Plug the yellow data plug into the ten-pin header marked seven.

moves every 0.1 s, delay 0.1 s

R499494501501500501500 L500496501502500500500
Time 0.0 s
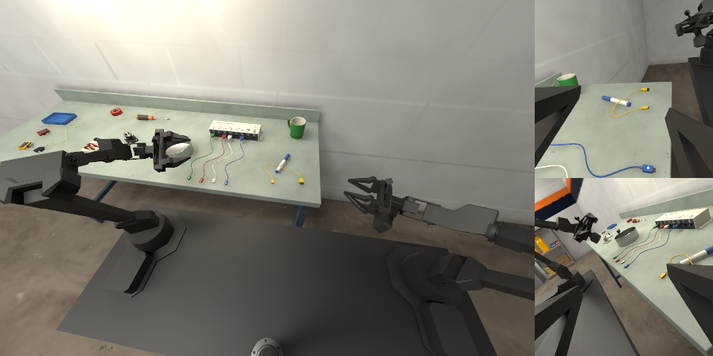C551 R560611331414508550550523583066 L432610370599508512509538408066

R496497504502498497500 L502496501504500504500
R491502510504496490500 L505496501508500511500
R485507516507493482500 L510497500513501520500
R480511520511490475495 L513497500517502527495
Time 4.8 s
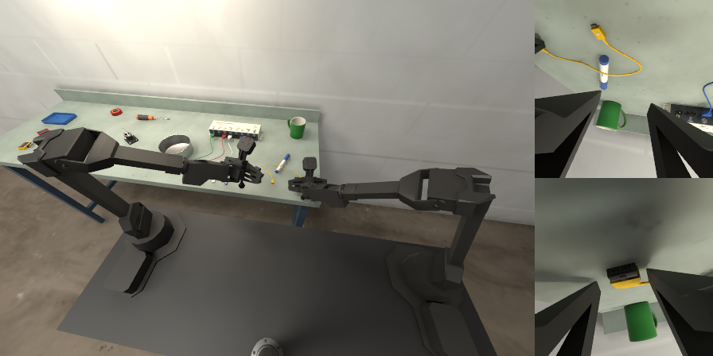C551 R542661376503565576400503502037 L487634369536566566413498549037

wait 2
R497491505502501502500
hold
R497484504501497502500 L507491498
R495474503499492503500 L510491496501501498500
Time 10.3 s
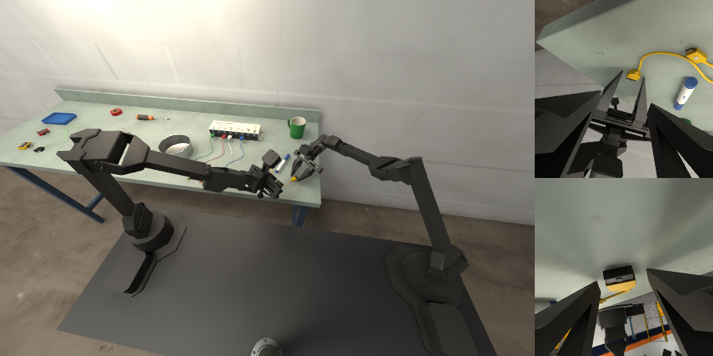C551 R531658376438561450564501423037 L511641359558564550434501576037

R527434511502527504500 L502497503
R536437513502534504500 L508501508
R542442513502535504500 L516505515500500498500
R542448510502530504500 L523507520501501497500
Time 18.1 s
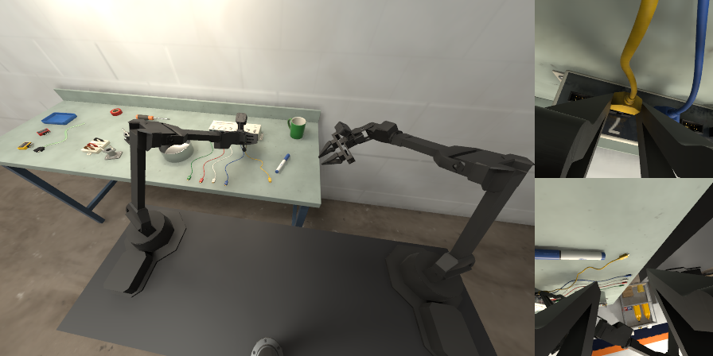C551 R554633380420559488516501401037 L471655443510563577401499514019

L496484513
L496483513504498498500
hold
hold
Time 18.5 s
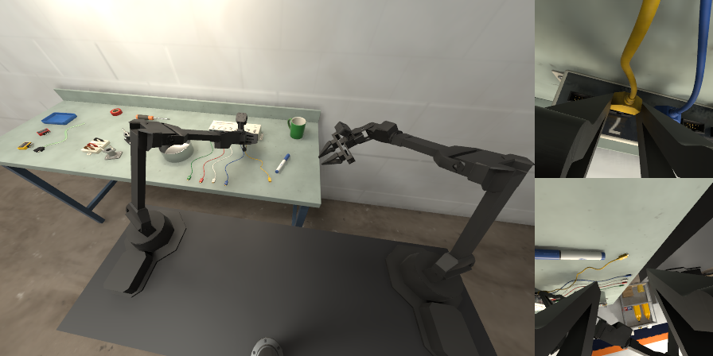C551 R554633380420559488516501401037 L472655443510563577401499514019

L495483513
L495482515
L493481516
L491481518504497498500
L489480520
L488479521
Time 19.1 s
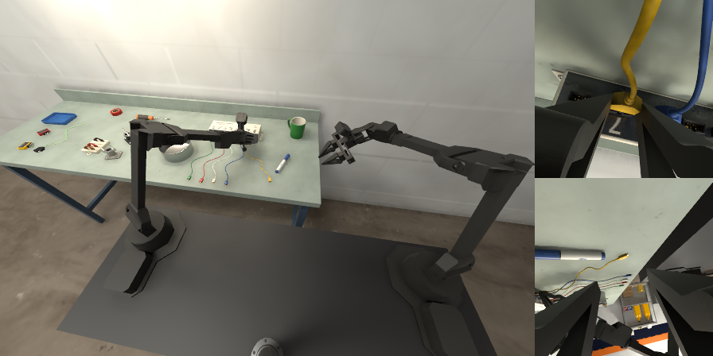C551 R554633380420559488516501401037 L472655443510563577401500513019

L486478523505497499500
L485478525
L484477527
L483477528506496498500
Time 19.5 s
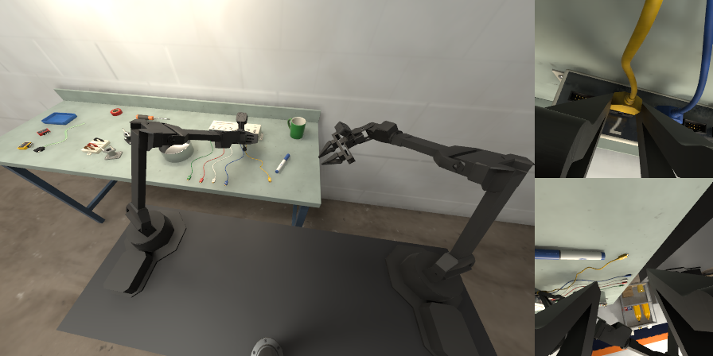C551 R554633380420559488516501401037 L472655444510563577401499514019

L483476529
hold
hold
hold
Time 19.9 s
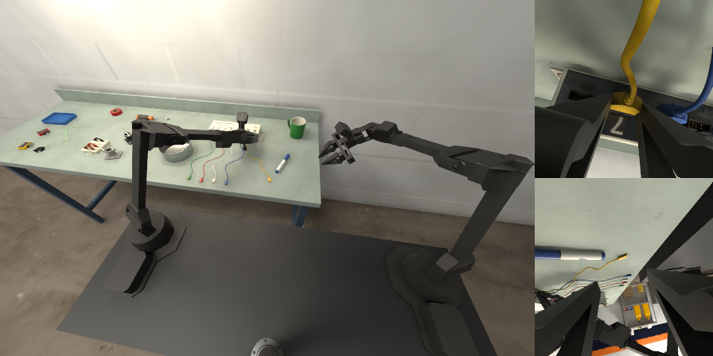C551 R554633380420559488516501401037 L472655445510563577401499514019

hold
L487476519505497498500
L492477512504498498500
L498477506504499497500
L503478501503500497500
L506479498503501497500
L509480496
L509480495
hold
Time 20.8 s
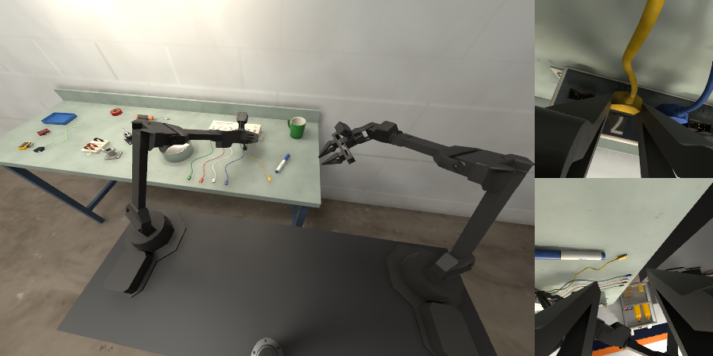C551 R554633380420559488516501401037 L472655444510563577401500513019

hold
L502479504503500498500
L495478512504499498500
L491478517504498498500
L488479520505498498500
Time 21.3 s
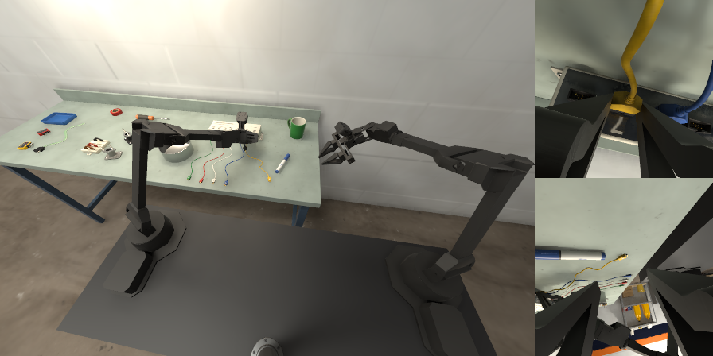C551 R554633380420559488516501401037 L472655444510563577401499514019

L490478517
L494477513505498498500
L497479509504499498500
L500482505503499498510
L501482504503500498507
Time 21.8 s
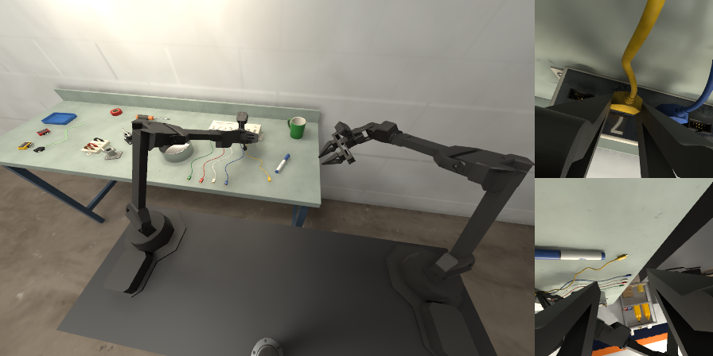C551 R554633380420559488516501401037 L472655445510563577401499514027

hold
L502483504
L502481504
L503474506504500497500
L503466507504499497506
L503458508
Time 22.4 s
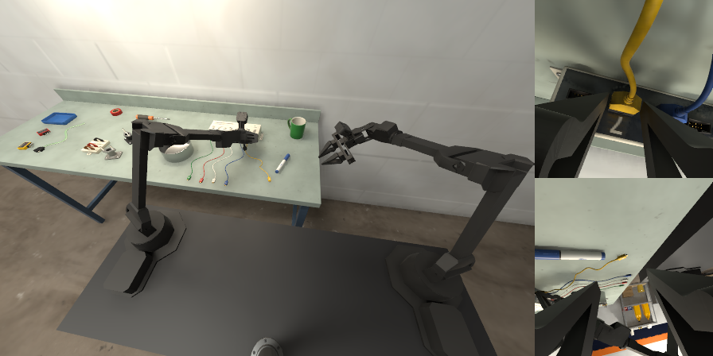C551 R554633380420559488516501401037 L472656445510563577401499513028

L504449506505499496505
L504443495505500496500
L503440482504500496504
L502442467
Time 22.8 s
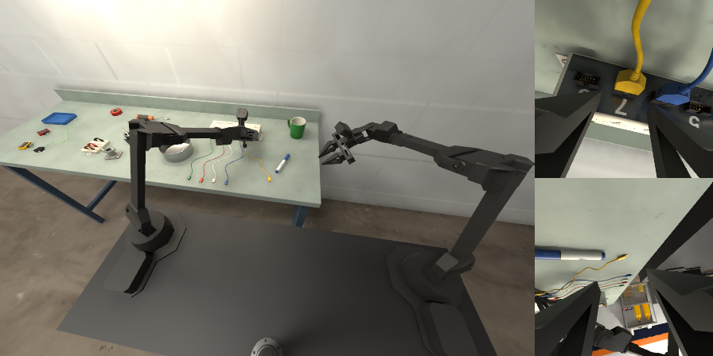C551 R554633380420559488516501401037 L472648444509563577401499512041

L500449455503501498505
L497456454
L494462458503501498504
L492468466
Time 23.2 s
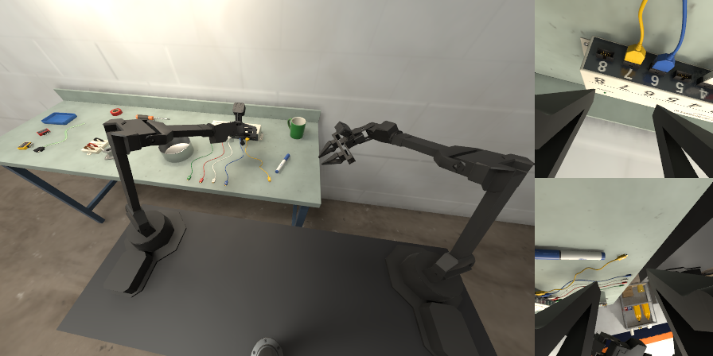C551 R554633380420559488516501401037 L471638432510563577401499513050

L492473473
L495478481
L499481489
hold
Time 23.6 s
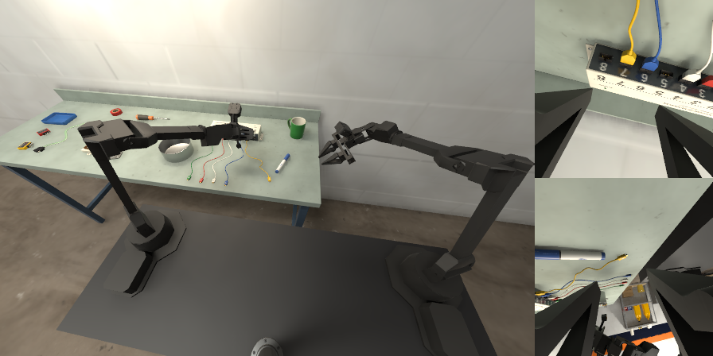C551 R554633380420559488516501401037 L469634423510562577401499513050

L501484498
hold
hold
hold
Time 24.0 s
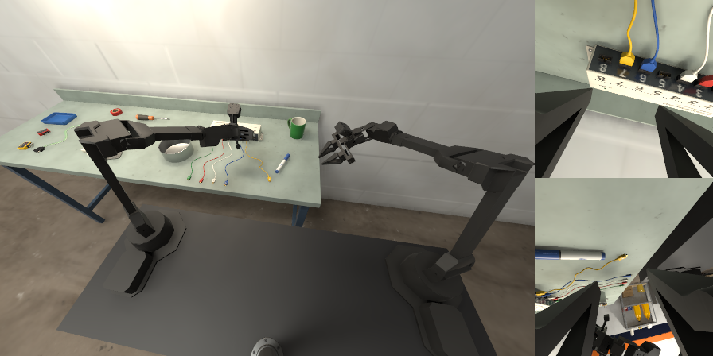C551 R554633380420559488516501401037 L468634423510563577401499513050

hold
hold
hold
hold
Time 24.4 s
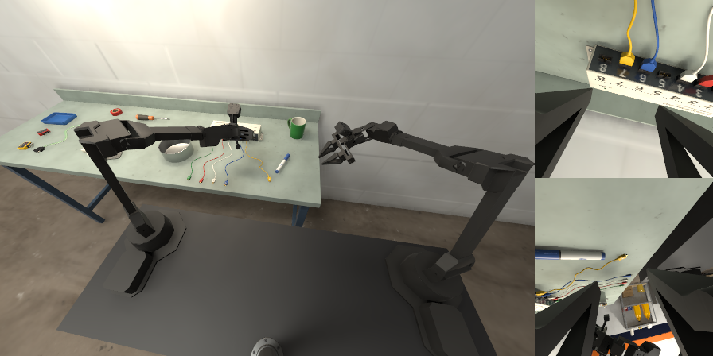C551 R554632380420559488516501401037 L468634423510563577401499513050

hold
hold
hold
hold
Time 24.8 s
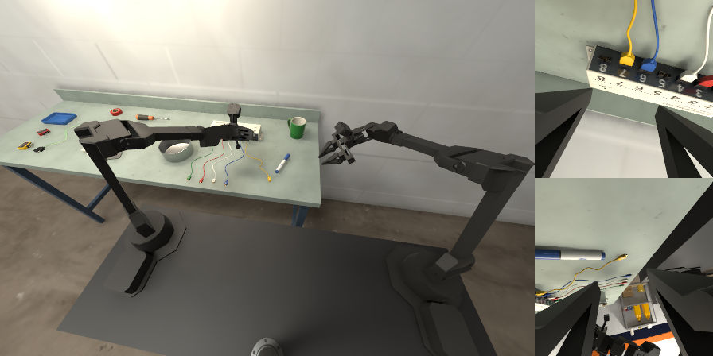C551 R554632380420559488516501401037 L468634423510563577401499513050

done
